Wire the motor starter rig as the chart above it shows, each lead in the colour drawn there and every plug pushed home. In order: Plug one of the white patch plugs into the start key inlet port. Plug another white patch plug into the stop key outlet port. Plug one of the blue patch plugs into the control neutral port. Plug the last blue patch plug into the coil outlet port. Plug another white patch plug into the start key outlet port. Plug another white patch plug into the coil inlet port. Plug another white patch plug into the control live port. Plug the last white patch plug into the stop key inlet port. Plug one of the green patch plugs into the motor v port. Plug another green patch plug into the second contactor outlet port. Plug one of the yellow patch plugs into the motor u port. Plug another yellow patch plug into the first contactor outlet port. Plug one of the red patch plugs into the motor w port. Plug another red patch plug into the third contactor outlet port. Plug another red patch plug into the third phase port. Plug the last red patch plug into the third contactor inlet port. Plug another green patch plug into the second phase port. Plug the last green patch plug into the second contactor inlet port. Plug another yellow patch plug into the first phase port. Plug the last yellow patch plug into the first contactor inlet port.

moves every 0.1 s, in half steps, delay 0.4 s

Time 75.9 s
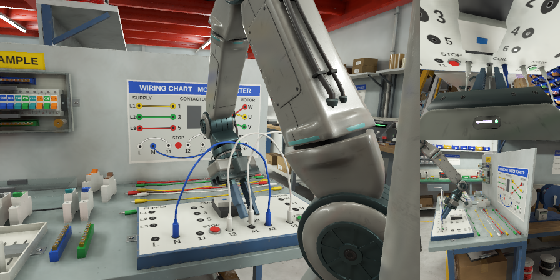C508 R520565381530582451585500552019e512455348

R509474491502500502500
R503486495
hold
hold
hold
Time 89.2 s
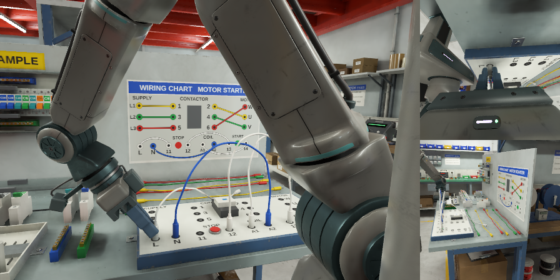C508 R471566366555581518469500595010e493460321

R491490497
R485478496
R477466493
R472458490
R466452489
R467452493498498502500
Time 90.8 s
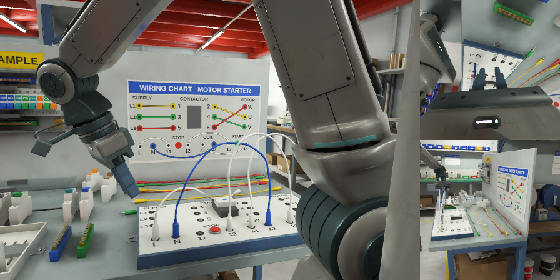C508 R460548371530592525435501576021e510452323

R528504552471432511500
R535504553471432507500
R541508552470430501500
R545510554471426498500
R549510555471422494500
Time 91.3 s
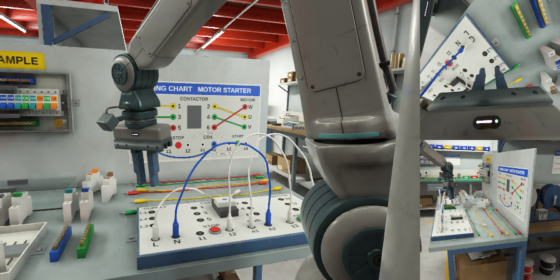C508 R465548385503599510404500528021e523449329

R551510557470420490500e448530559
R554510558471418484500
R554510558475416482500
R558512560478416477500
R556512560482416474500
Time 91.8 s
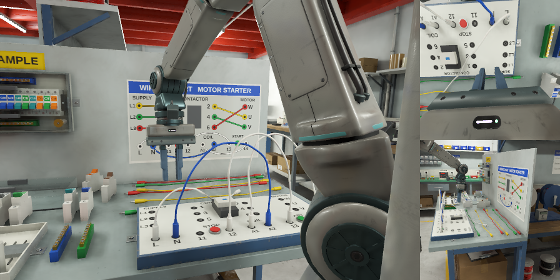C508 R477550400506599486408501462021e516452340

R554512560486416472500
R556512558489418471500
R554514558495418470500
R551514557499420470500
R547512553504422471500
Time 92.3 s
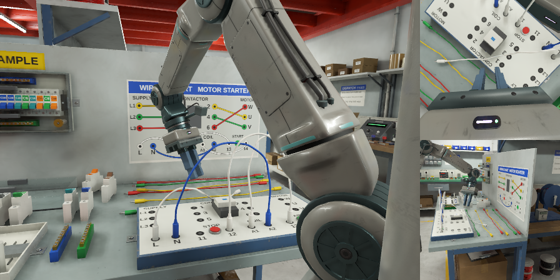C508 R492553416540590483460501408021e505461355

R546512551508426474500e498488474
R544514548512430476500
R539516544513434480500
R534516539514440484500
R534516533512448488500
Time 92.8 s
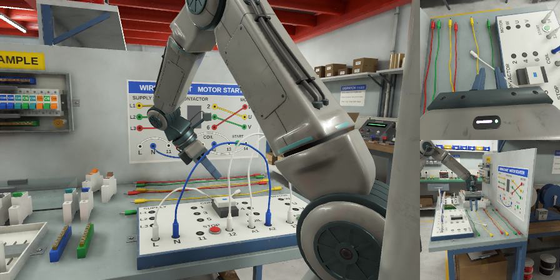C508 R505556431563575520530500405021e502463356

R526518526511460492500
R519520521507470495500
R512522514504484497500
R509518509
R505510505
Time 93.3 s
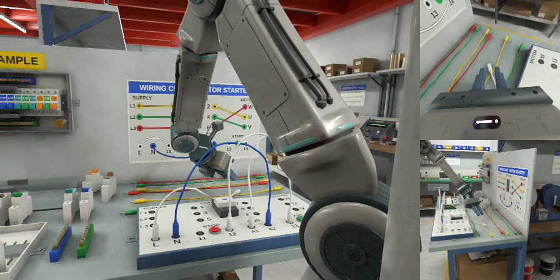C508 R516560442554560560574500433021e502460351

hold
hold
R505508505500492500500
R512520510500486500500
R514528514500488500500
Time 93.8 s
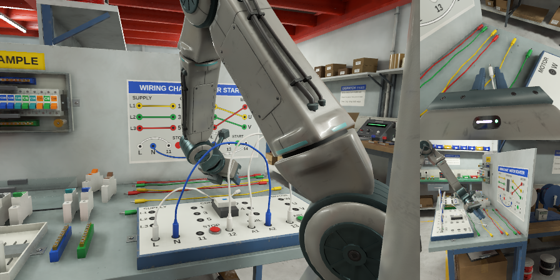C508 R518564445548557566581500441021e499462353

R510532515
R505530509
R505522505
R502512502
R500508500
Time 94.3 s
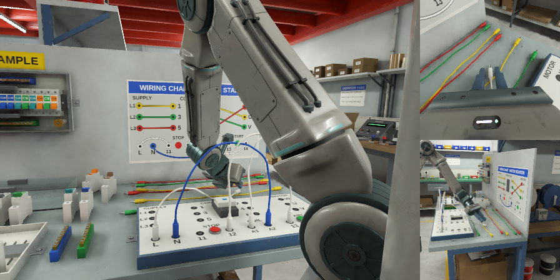C508 R520569448543557570585500447021e498464355

hold
hold
hold
hold
R500500500500500500479
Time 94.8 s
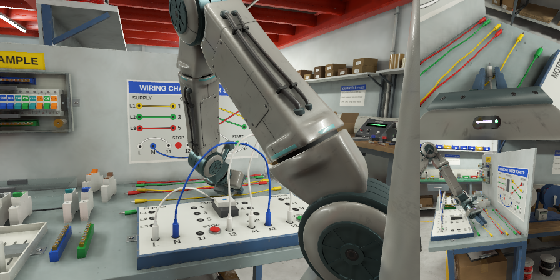C508 R521573449543557570585500447021e495467358

hold
hold
hold
R500496500
R500488500
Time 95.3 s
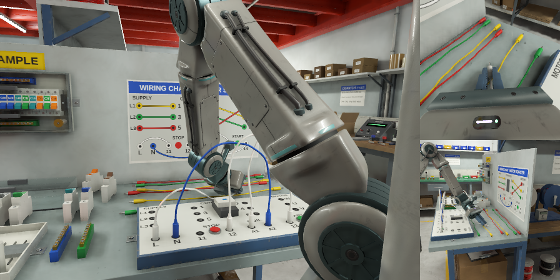C508 R521573449543557570585500447010e495467358

R500478498494502503500
R501472496483504511500
R501470494473506518500
R501468492465506524500
R500468488462506526500
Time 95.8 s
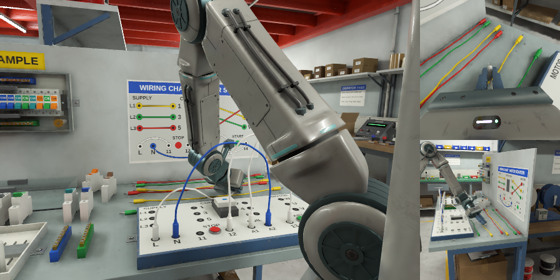C508 R521571449543557569585500447010e496467358

R501470484460504528500
R501472478458500529500
R500474472454498531500
R499476466451496534500
R496476462445492537500
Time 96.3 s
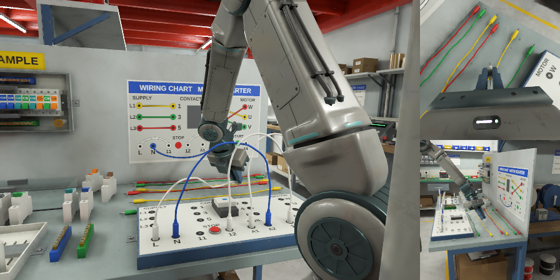C508 R521563446534581548582500442010e514457356

R493478457441488537500
R490478449439484536500
R485480440440482534500
R479480432442482531500
R472484421449482524500
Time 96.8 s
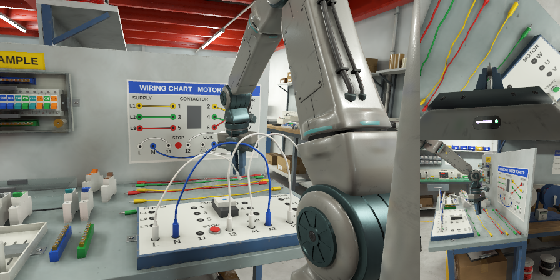C508 R521556438505600508584500446010e533454358

R464486409456480517500
R455490396467478511500e484494488
R451494392477478508500
R449502391484478504500
R449510393492480501500
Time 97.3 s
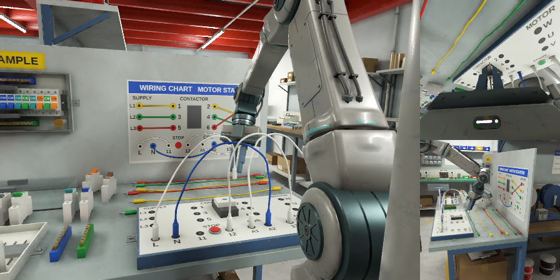C508 R515551420482590459592501461010e539458367

R452518398496482499500
R455524406500484498500
R461528421502486500500
R469528434504488501500
R479526457504492499500
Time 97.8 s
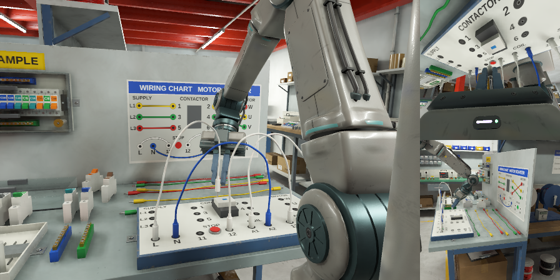C508 R502551392488581443598500480010e535455360

R491522481
R498516498500500500500
hold
hold
R500500500
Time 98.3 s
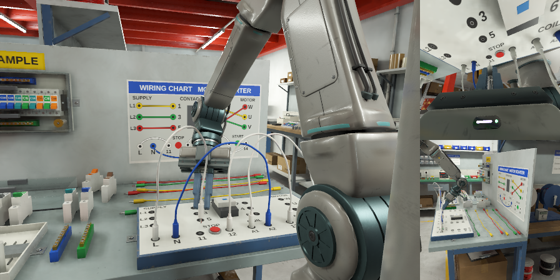C508 R494559375495582444600500490010e532452353

hold
hold
hold
R500502500
R500506500
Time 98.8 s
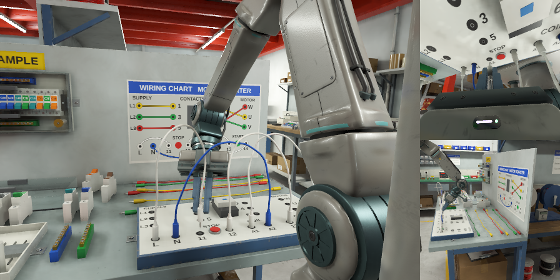C508 R494560375495582444600500490010e531453354

R502510500
R502512500500500502500
R499510496
R499508494
R499506496
